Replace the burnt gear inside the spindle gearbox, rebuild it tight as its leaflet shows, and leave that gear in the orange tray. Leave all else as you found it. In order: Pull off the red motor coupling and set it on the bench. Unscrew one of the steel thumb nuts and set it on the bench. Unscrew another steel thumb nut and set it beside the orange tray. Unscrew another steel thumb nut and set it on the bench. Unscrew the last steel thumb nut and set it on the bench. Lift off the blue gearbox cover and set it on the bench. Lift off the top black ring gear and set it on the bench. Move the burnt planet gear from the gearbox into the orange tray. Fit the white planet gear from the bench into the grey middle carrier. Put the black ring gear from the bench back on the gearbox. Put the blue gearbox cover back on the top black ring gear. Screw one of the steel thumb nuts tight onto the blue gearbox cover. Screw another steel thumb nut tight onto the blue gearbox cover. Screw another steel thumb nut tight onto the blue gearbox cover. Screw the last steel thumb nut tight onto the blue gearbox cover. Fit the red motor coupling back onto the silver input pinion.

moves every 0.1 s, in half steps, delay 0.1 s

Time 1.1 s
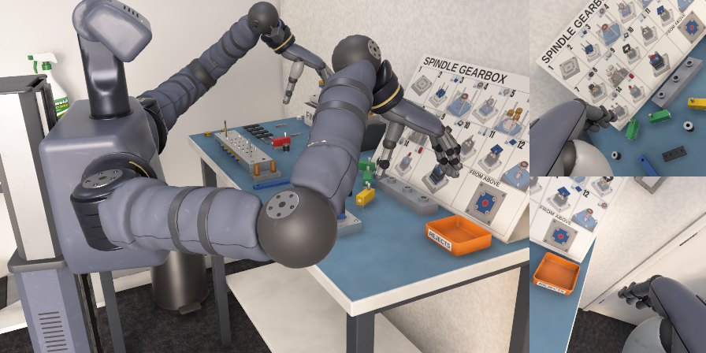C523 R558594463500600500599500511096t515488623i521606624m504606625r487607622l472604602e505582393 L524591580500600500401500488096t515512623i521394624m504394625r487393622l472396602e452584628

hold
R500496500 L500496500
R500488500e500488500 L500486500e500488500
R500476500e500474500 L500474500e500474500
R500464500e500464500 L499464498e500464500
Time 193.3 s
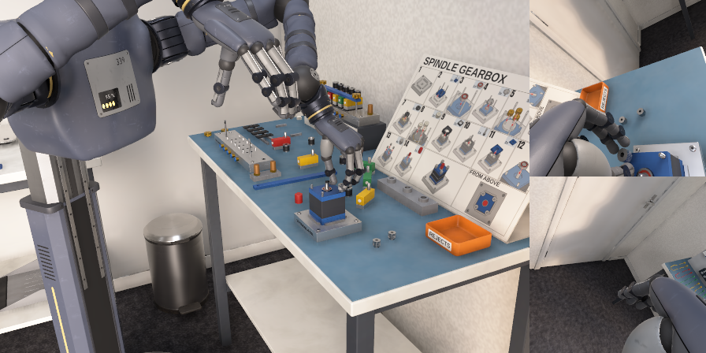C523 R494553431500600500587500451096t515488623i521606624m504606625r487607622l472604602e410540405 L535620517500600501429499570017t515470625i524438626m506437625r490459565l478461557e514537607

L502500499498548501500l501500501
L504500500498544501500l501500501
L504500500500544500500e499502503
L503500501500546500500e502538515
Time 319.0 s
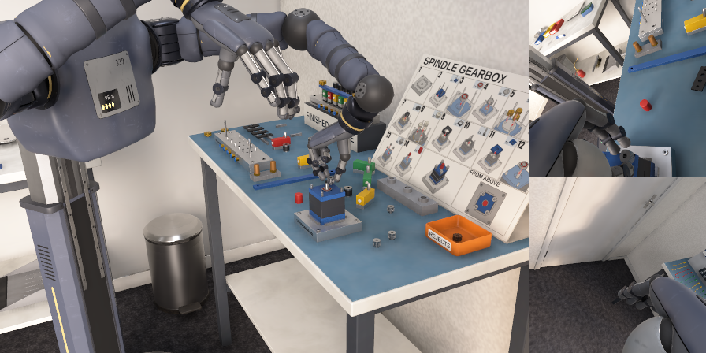C523 R494553430500600500587500451096t515488623i521606624m504606625r487607622l472604602e410540405 L530621527500600501587501450016t515469624i525438626m507438625r490457556l478458551e520550578

L502500503500392500500r500501503l500501503
L501498502500394500500r500501506l501502505e485498590
L499500503499394498500
L498500501499392498500r500501505l501501504e473492597
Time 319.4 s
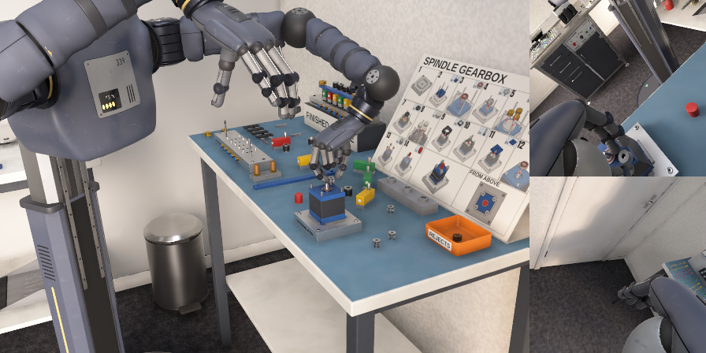C523 R494553430500600500587500451096t515488623i521606624m504606625r487607622l472604602e410540405 L531621528500600501596500529017t515469624i524437625m507438625r490459561l478460555e519550595

L498498501499392498500r500500502
L499498503499394498500r500500502e466480580
L498500501497406499500
L499500498497422499500
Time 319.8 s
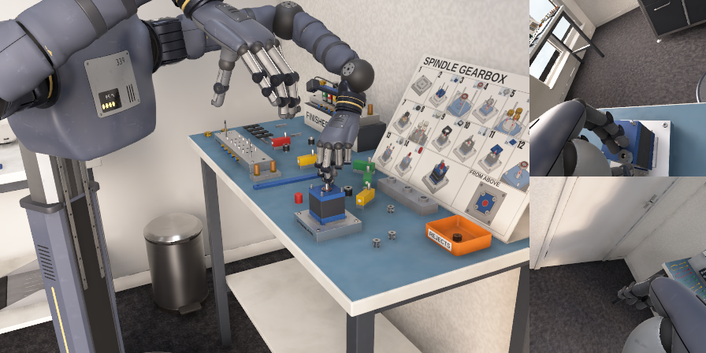C523 R494553431500600500587500451096t515488623i521606624m504606625r487607622l472604602e410540405 L531621528500600502544499590017t515469624i524437625m507438625r490460565l479461559e512548615

L497502499499432498500e481468527
L497500499499438498500
L497498499500442500500e492482510
L497498499500446500500e494506513
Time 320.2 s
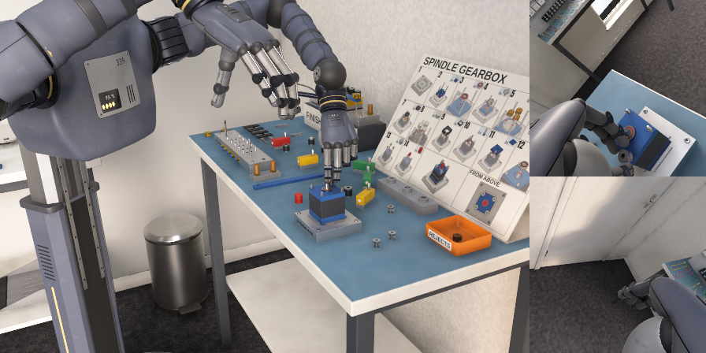C523 R494553430500600500587500451096t515488623i521606624m504606625r487607622l472604602e410540405 L531621528500600500491500600017t515469624i524437625m507438625r490460566l479461559e508541621

L498500501500446500500e495522512
L500500500500440500500e498540508
L502500499500430500500e504546502
L502500499500424500500
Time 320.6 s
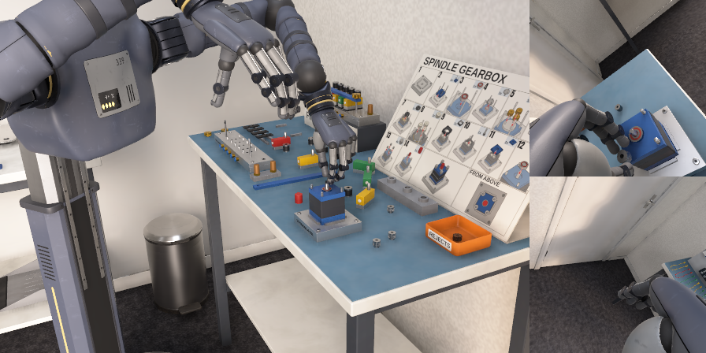C523 R494553431500600500587500451096t515488623i521606624m504606625r487607622l472604602e410540405 L530621528499600501450499587017t515469624i524437625m507438625r490460566l479461559e507546624

L502498499501412497500
L499500498502400499500
L501500497500394500500
L501500497502392499500e541512400
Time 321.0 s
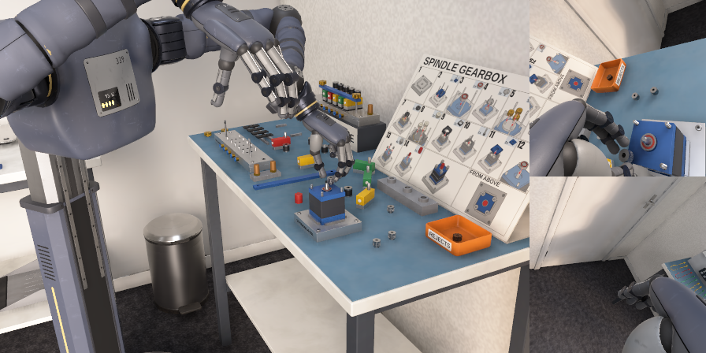C523 R494553431500600500587500451096t515488623i521606624m504606625r487607622l472604602e410540405 L530620528499600500407500537017t515469624i524437625m507438625r490460566l479461559e512551616

L499502498503392501500
L499502498503392501500e526512397
L499504498503392501500e519488398
Re500500500 L499504498503396501500e512462405
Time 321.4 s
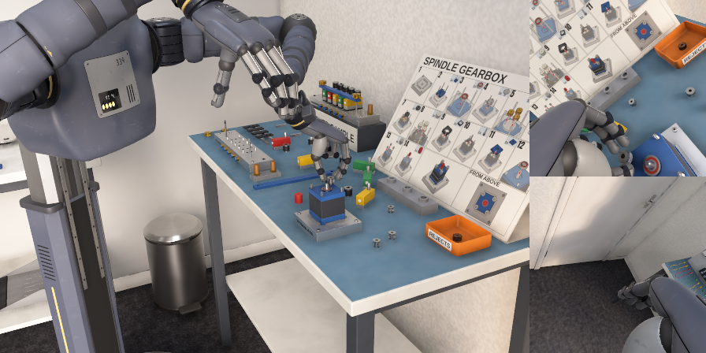C523 R494553430500600500587500451096t515488623i521606624m504606625r487607622l472604602e410540405 L530621527500600499409499458017t515469624i524437625m507438625r490460566l479461559e519555595

L500502500503418501500e504460428
L500500500503446501500e501472458
L499502503501472502500
L499502503501490502500
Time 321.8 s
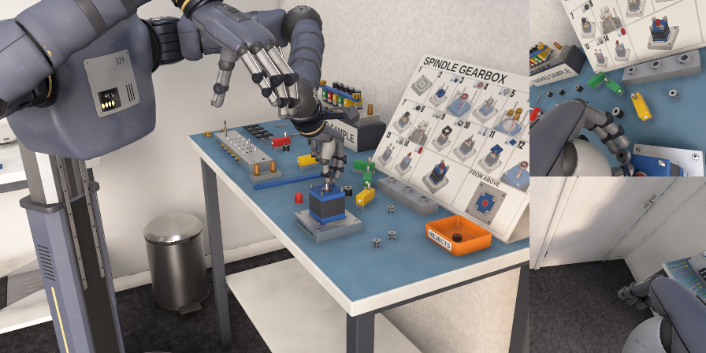C523 R494553430500600500587500451096t515488623i521606624m504606625r487607622l472604602e410540405 L530621527501600500451500413017t515469624i524437625m507438625r490460566l479461559e520548580

Le500494496
hold
hold
L500498500500502500500t500498500i500501500m500503500
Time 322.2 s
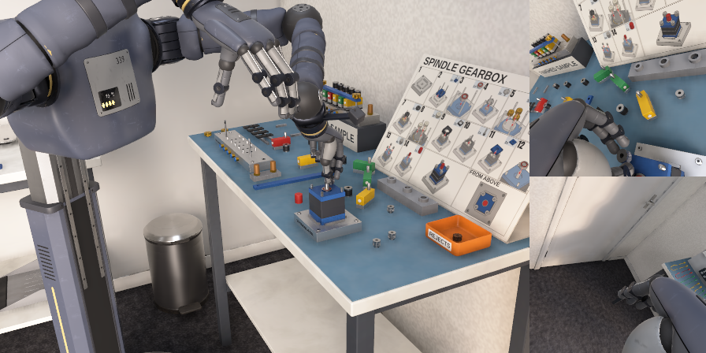C523 R494553431500600500587500451096t515488623i521606624m504606625r487607622l472604602e410540405 L530622527500600500455500411017t515469624i524437625m507438625r490460566l479461559e520547579

L500498500500506500500t500495500i500504500m500505500
L500500500500514500500m500505500
L500500500500528500500t500496500i500504500m500501500
L498500501500560500500t500501500i500504500
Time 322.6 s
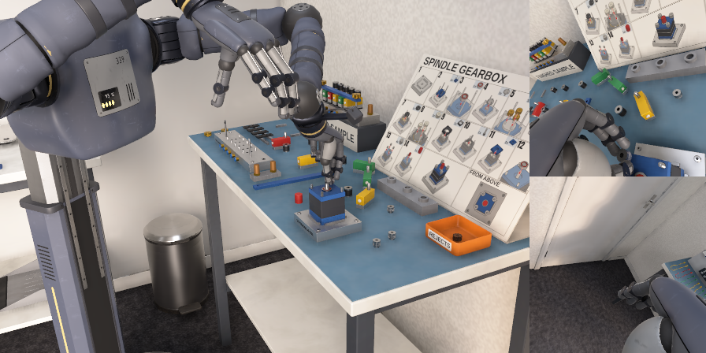C523 R494553430500600500587500451096t515488623i521606624m504606625r487607622l472604602e410540405 L530621527500600500450500414011t515466625i524440625m507441626r490460566l479461559e520547580

L498502501500592500500t500498499i499500500m500502499e496476556
L499500503500606500500t500494498i499501499m499505498r500500499
L499500503498608501500t500489497i499503499m499506498r500500497l500500498e484480588
L498500501498606501500t500488496i500505498m500506498
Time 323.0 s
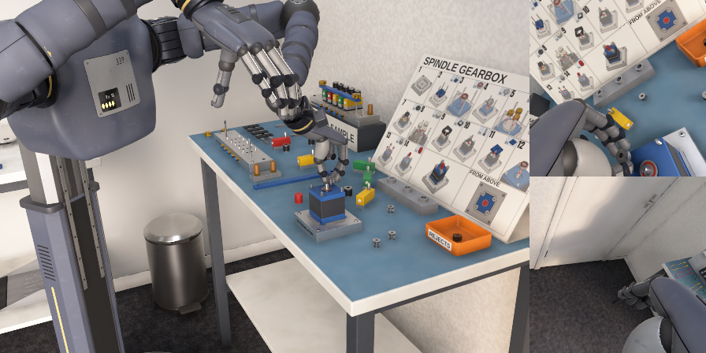C523 R494553430500600500587500451096t515488623i521606624m504606625r487607622l472604602e410540405 L530622527500600501409500459009t516466624i523441625m506442625r490460566l479461559e519543590

L500498500500606500500r500500497l501500497
L500498500498608501500i499505498r500500497e462514606
L500498500498606501500t499490497r500500497l501499498
L500498500497592499500r500500497l500500498
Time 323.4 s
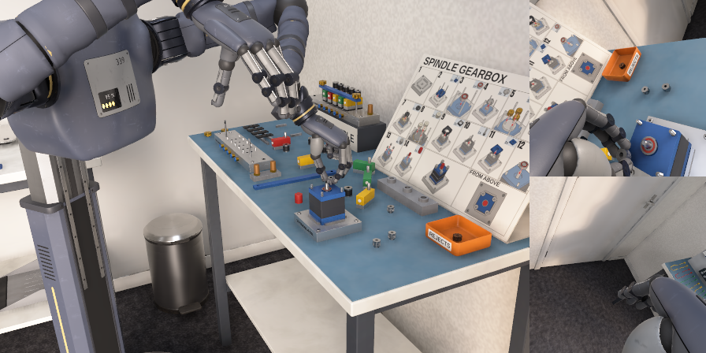C523 R494553431500600500587500451096t515488623i521606624m504606625r487607622l472604602e410540405 L530622528499600501408499538007t516464624i524442625m507442625r490460562l479461556e513543612

L497500499497576499500
L497500499498570501500r500499497l500500498e487478514
L499498498498562501500
L500498500500554500500e500486496
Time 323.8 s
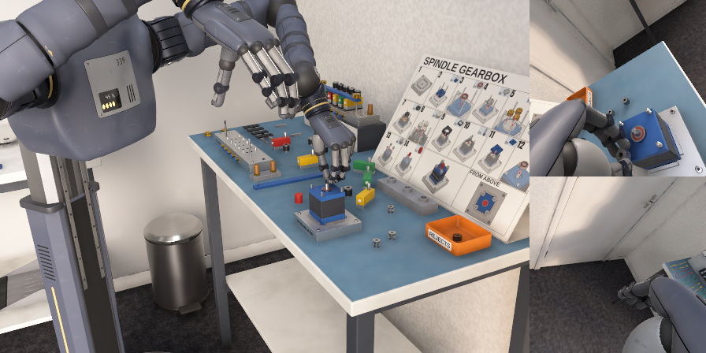C523 R494553431500600500587500451096t515488623i521606624m504606625r487607622l472604602e410540405 L530622528500600501448499586007t515464624i523442625m507442626r490460559l479461554e508541622

L500498500500550500500m499506497r500499498l500499498e501510502
L500498500500550500500t500491497i500503499m499505497
L500500500500554500500t500492498m500504498l500499499
L500500500500560500500t499493498r499498499l500499500
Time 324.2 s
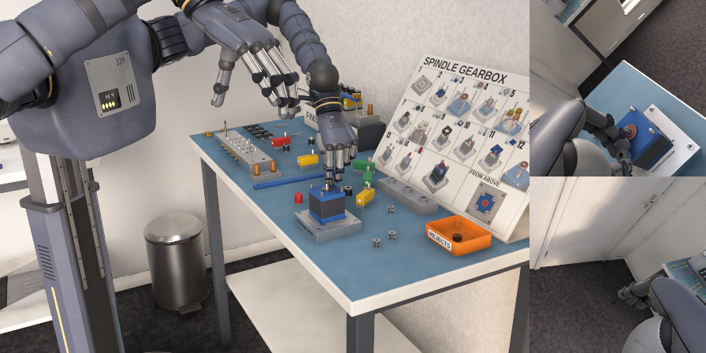C523 R494553430500600500587500451096t515488623i521606624m504606625r487607622l472604602e410540405 L530622528500600501485499599007t515464624i524442625m506443625r490458556l478459551e508541621

L500498500500566500500t499492498
L499498498498574501500t499491497i499504499m500505498
L499500498498590501500t499489497
L499500498500602500500e533514425
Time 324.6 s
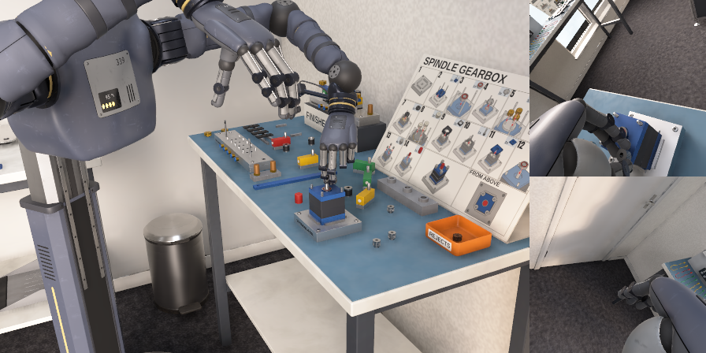C523 R494553430500600500587500451096t515488623i521606624m504606625r487607622l472604602e410540405 L531622528500600501535499594007t516465624i524442625m507442625r490457556l478458551e511548617

L499500498500608500500
L499498498500608500500
L499500498500608500500e522502404
L499500498502610499500
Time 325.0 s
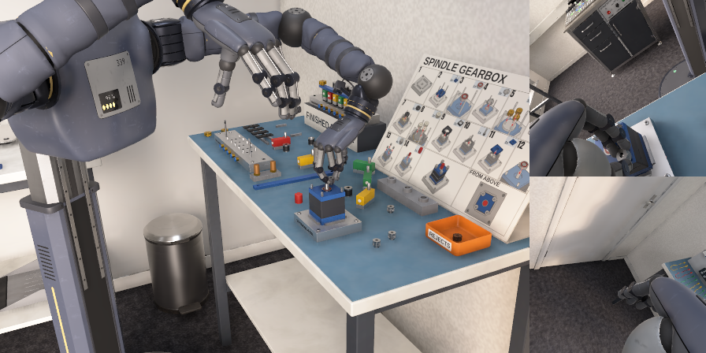C523 R494553430500600500587500451096t515488623i521606624m504606625r487607622l472604602e410540405 L531622528500600500591501541007t515465625i524442625m507442625r490457556l478458551e518552599

L497498499502610499500e510496411
L497500499502608499500
L500500500501608497500e500484437
L498500501501598497500
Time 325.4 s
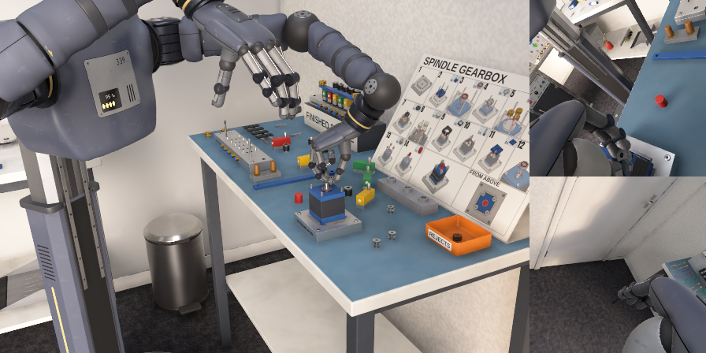C523 R494553430500600500587500451096t515488623i521606624m504606625r487607622l472604602e410540405 L531622527499600499592501460007t515465625i524442625m507443625r490457556l478458551e520551581

L498498501502570496500
L500498500503540498500
L500500500502518499500
hold
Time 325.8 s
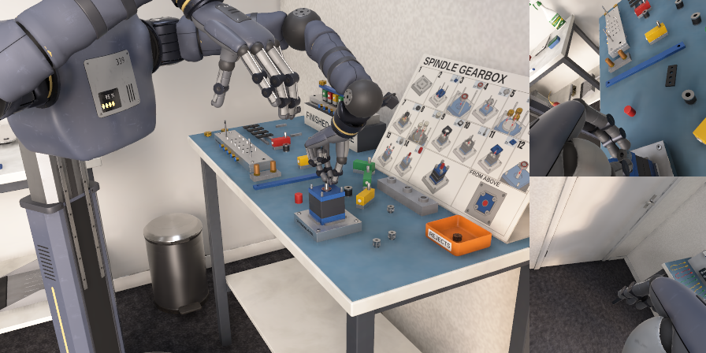C523 R494553430500600500587500451096t515488623i521606624m504606625r487607622l472604602e410540405 L530622527499600500558501419007t516464625i524442625m507442625r490457556l478458551e520549574

hold
hold
L498498501501498497500t500494498i499503499m500503499
L499496503501494497500t500499500i500501500m500501500
L501494502501482497500t500501500i500499500m500499500
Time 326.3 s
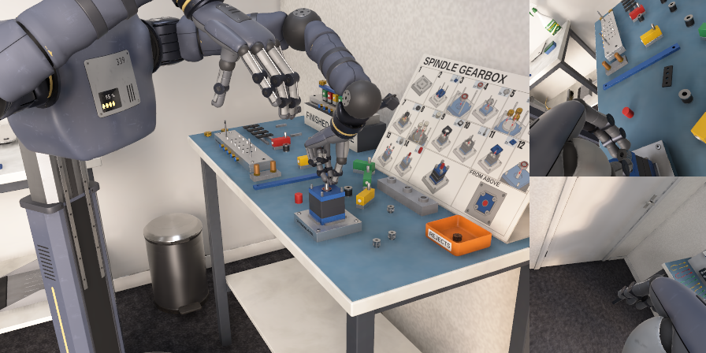C523 R494553430500600500587500451096t515488623i521606624m504606625r487607622l472604602e410540405 L530622527499600500557501418007t516464625i524442625m507442626r490457556l478458551e520549574

L501494502499464498500t500502500i500497500m500497500e500496512
L501496502499434498500t500503500i500496500m500496500
L501496502501406497500m500496500
L502498503500396500500t500502500i500499500e501510557
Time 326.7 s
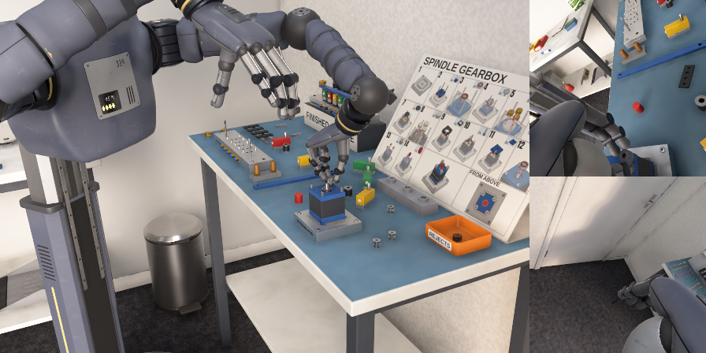C523 R493553430500600500587500451096t515488623i521606624m504606625r487607622l472604602e410540405 L530621527500600500578500438013t516468625i524439625m507439626r490457556l478458551e520550577

L502500503500394500500r500501502l500501504
Re497498499 L501500502499392498500r500502506l500501503e491500584
L498502501499392498500t499500499r500501504l501502506
L499500503500392500500r500502506l501501504e478494596
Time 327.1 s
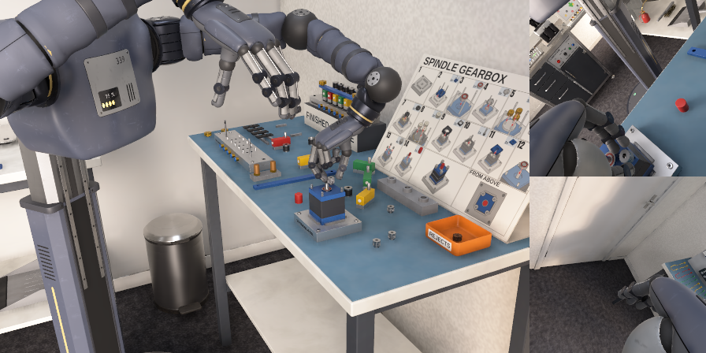C523 R494553431500600500587500451096t515488623i521606624m504606625r487607622l472604602e410540405 L531621527500600501599500513017t516469625i524438625m507437626r490458559l478459554e519551592

Re503504501 L499498503500392500500r500501505l500500503
L499500503499392498500r500501503l500500502e466484592
L498500501499396498500r500500502
L497498499497410499500
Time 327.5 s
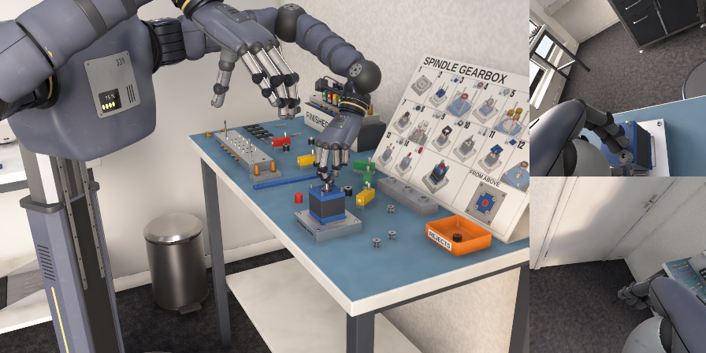C523 R494553430500600500587500451096t515488623i521606624m504606625r487607622l472604602e410540405 L531621528500600502557499582017t515469624i524438625m507437626r490460565l478460558e514549612

L497500499499424498500l501500501e477470539
L500500500499432498500e483454522
L499500498499440498500
L497500499500446500500e492482510
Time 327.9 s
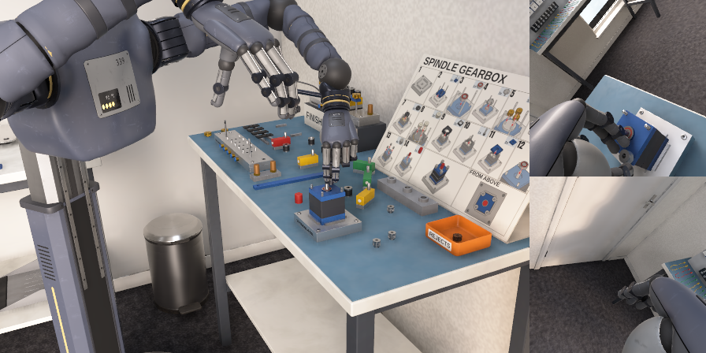C523 R494553430500600500587500451096t515488623i521606624m504606625r487607622l472604602e410540405 L531621528500600501499499600017t515469624i524438625m507437626r490460566l479461560e509542621

L496500500500448500500e493510516
L498500501500448500500e496530516
L500500500500440500500e499542510
L500500500500430500500e503548498
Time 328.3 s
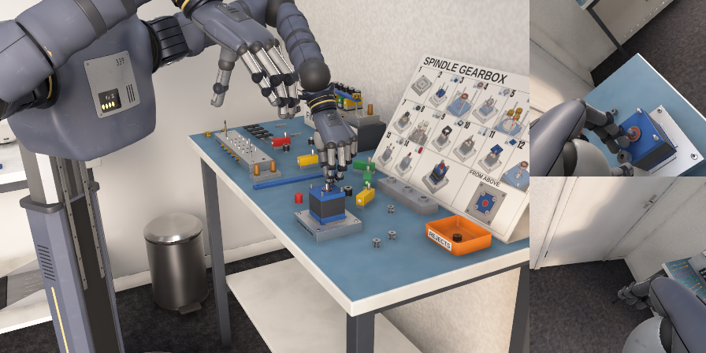C523 R494553430500600500587500451096t515488623i521606624m504606625r487607622l472604602e410540405 L530621528499600501460499592017t515469624i524438625m507437626r490460566l479461560e507543623

L502498499501422497500e512550488
L502498499501410497500
L501500497500398500500
L501500497500394500500
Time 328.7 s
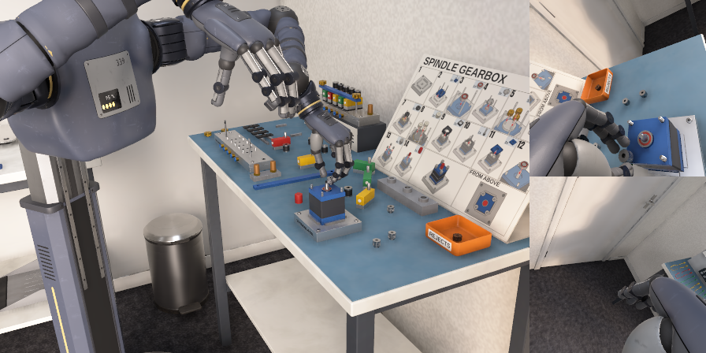C523 R494552431500600500587500451096t515488623i521606624m504606625r487607622l472604602e410540405 L530620528500600500415499553017t515469624i524438625m507437626r490460566l479461560e510552620

L501500497502392499500e542504397
L499502498503392501500
L499502498503392501500e525510395
L497504499503392501500e519484401
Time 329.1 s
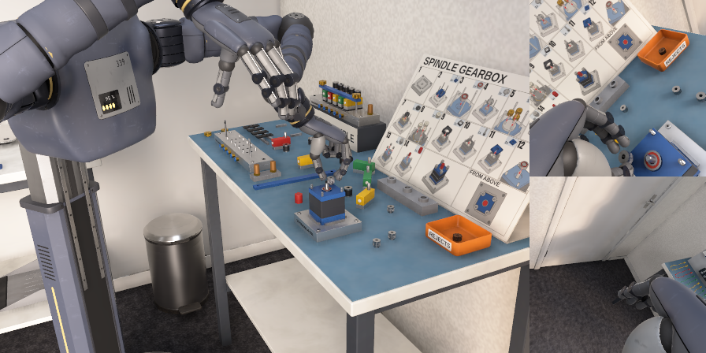C523 R494553430500600500587500451096t515488623i521606624m504606625r487607622l472604602e410540405 L530620527500600499403499475017t515469624i524438625m507437626r490460566l479461560e518555600

Re500500500 L498504501503396501500e512458405
L500502500503420501500e505460432
L502502499504450502500e501474458
L501502502503474501500
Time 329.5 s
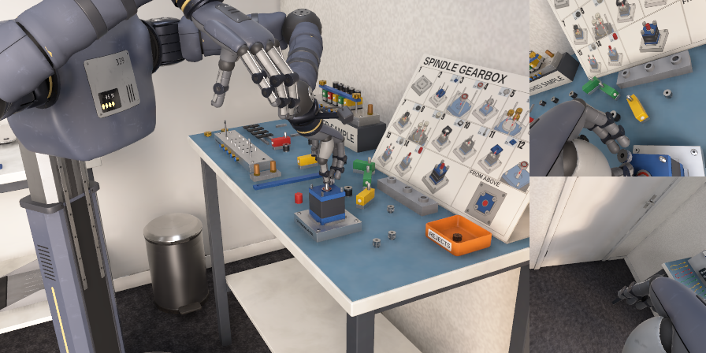C523 R494553430500600500587500451096t515488623i521606624m504606625r487607622l472604602e410540405 L530621527501600499445500417017t515469624i524438625m507437626r490460566l479461560e520550582

hold
hold
hold
L499500498499502503500t500498500i500503500m499505499e499486498
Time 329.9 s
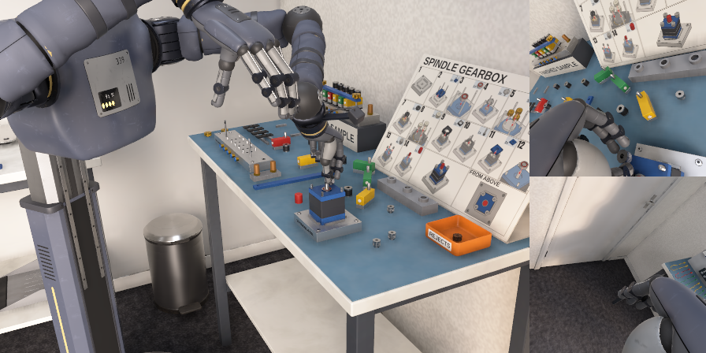C523 R494553431500600500587500451096t515488623i521606624m504606625r487607622l472604602e410540405 L530622528501600500455501411017t515469624i524438625m507437626r490460566l479461560e520549579

L499500498499506503500t500496500i500505500m499506499e499482498
L500498500500514500500i500505500m500506500e498478497
L498500501500528500500t500496500i500505500m501500500
L498500501500562500500t500499499i499501499m500501499
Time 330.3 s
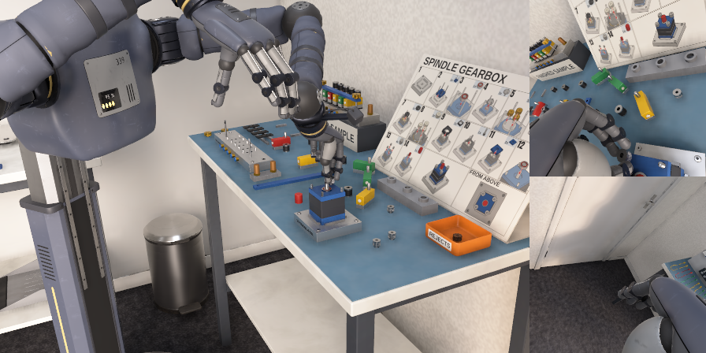C523 R494553430500600500587500451096t515488623i521606624m504606625r487607622l472604602e410540405 L530622527500600500450500413011t515467624i524441626m506441626r490460566l479461560e520545579

L500500500500592500500t501495498i499503498m499503498r500500499l500500499
L500500500500604500500t501491497i498505498m499506498r500500497l500500497
L499498503498606501500t501490497m500505498l501500497e485484585
L499498503498608501500r500500497
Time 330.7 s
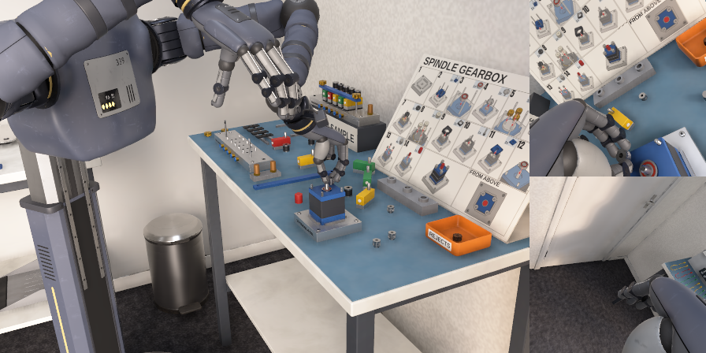C523 R494553430500600500587500451096t515488623i521606624m504606625r487607622l472604602e410540405 L530622527500600501409500458008t516465623i524443625m506442625r490460565l479461558e519542590

L498500501497608499500t499491497r500500497l501499498
L498498501497608499500l500500498
L498498501498604501500r500500497l500500498
L500500500500590500500t499492498l500500498e471490557
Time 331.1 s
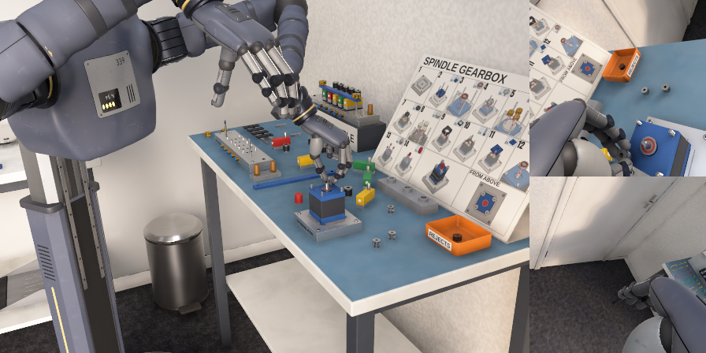C523 R494553431500600500587500451096t515488623i521606624m504606625r487607622l472604602e410540405 L530622528500600500408500539007t516464623i523442625m506442625r490460561l479460555e513542612

L500500500500578500500r500499497l500499498e481472527
L500500500498570501500
L500498500498558501500r500499498l500499498
L500498500498548501500
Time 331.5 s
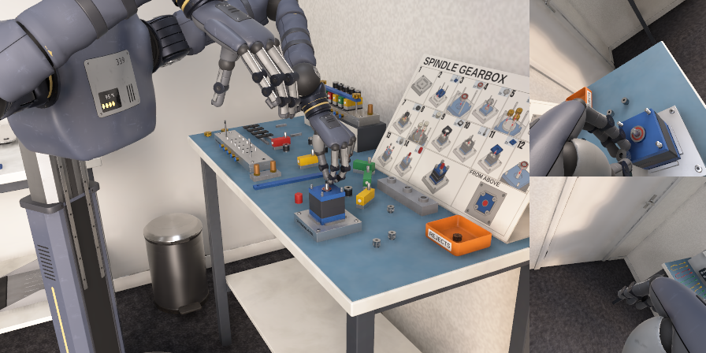C523 R494553430500600500587500451096t515488623i521606624m504606625r487607622l472604602e410540405 L530622528500600501449499586007t515465624i523443625m506442625r490459558l478459553e508537620

L500498500500544500500e500488493
L500498500500542500500r500499499l500499499e501522506
L500500500500544500500e501548518
L500500500500554500500e506560510
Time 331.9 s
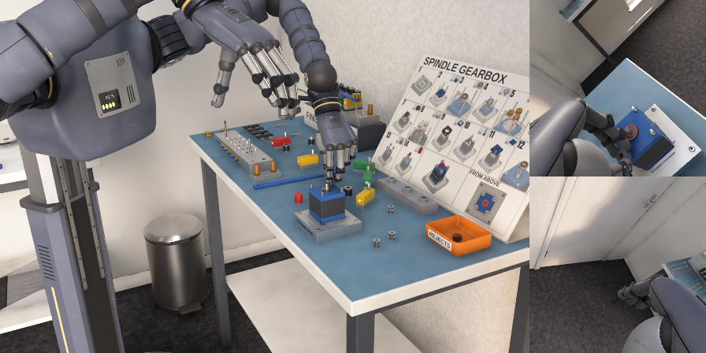C523 R494553430500600500587500451096t515488623i521606624m504606625r487607622l472604602e410540405 L530622528500600501481499598007t515465624i523443625m506442625r490459557l478459551e508536619

L500500500500564500500t499491497r499499499
L500500500498570501500
L500498500500584500500
L500500500499600498500e532524435
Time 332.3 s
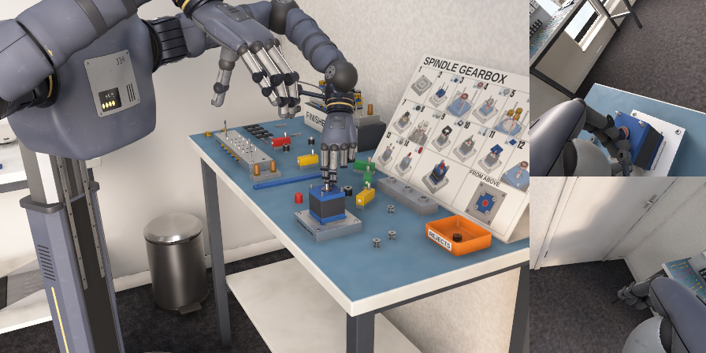C523 R494553431500600500587500451096t515488623i521606624m504606625r487607622l472604602e410540405 L530622528500600501526500597007t516465624i523442625m506442625r490457556l478458551e511547618

L499500498498606501500
L499498498500608500500e532510407
L499500498500610500500t497492497i500505498
L499500498502610499500e518498404
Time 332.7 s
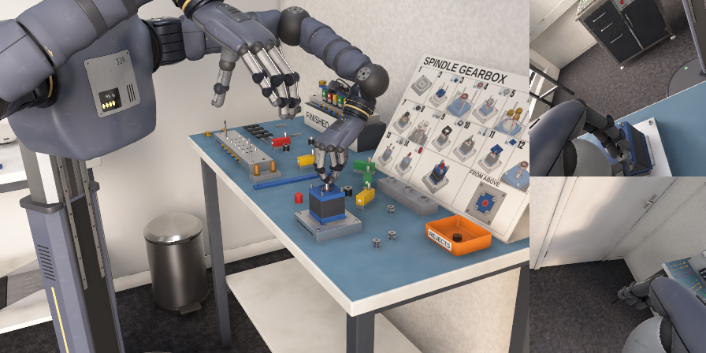C523 R494553431500600500587500451096t515488623i521606624m504606625r487607622l472604602e410540405 L531622528500600500587500550007t517465624i523442625m506443625r489457556l478458551e517551602

L498500501502608499500
L500498500502608499500t494491497m500501499e505490418
L498498501501610497500
L501498502501608497500e500488444
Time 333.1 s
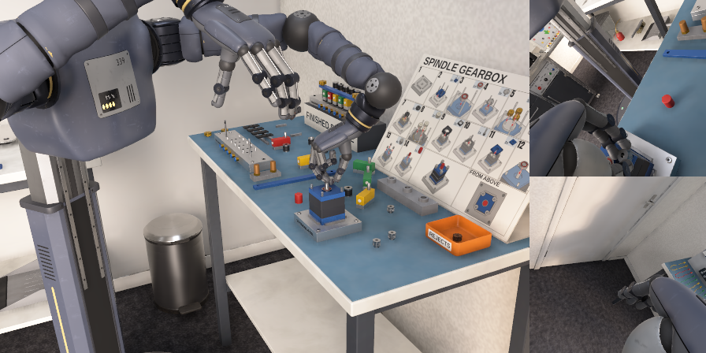C523 R494553430500600500587500451096t515488623i521606624m504606625r487607622l472604602e410540405 L530622527499600499596501470007t515465624i524442625m506444624r489457556l478458551e520551582

L500498500502584499500
L501500502502554496500t501491498i498507498m500501501
L502500503501528497500
hold
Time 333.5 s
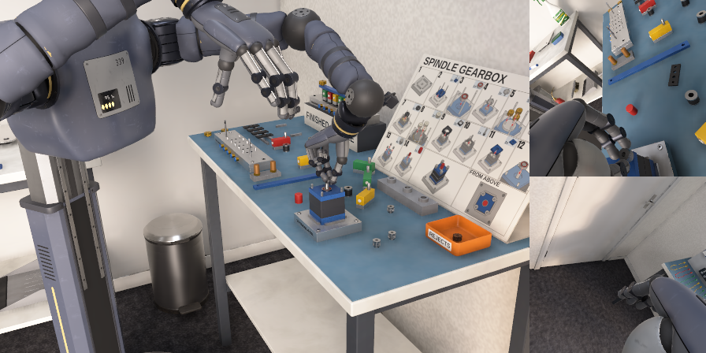C523 R493553430500600500587500451096t515488623i521606624m504606625r487607622l472604602e410540405 L530622527499600500560500420006t512464623i525441626m506445624r489457556l478458551e520549574

Li498509497
hold
Li499508498
Lt501497499i500503499
Lt500501500i500499500m500499500
Lt500502500i499498500m500498500
Lt500503500i499497500m500496500
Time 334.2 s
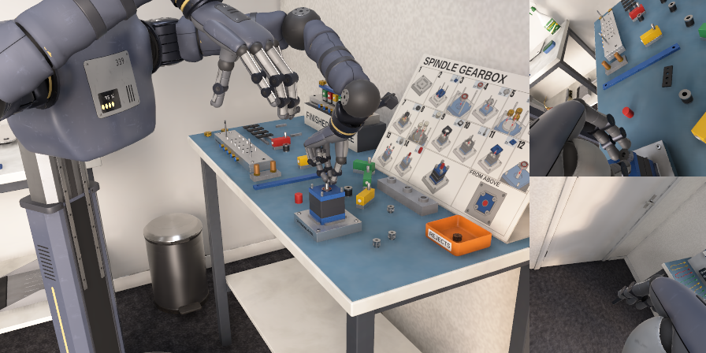C523 R494553430500600500587500451096t515488623i521606624m504606625r487607622l472604602e410540405 L530621527500600500556500417008t513465624i525440626m506445624r489457556l478458551e520549574

Lt500504500i500496500m500495500
L500500500t501506500i500495499m500491500r500500503l501502502
Lt501504500r500501503l500501502
Lt502502500i500498500m500495501r500502507l500501504
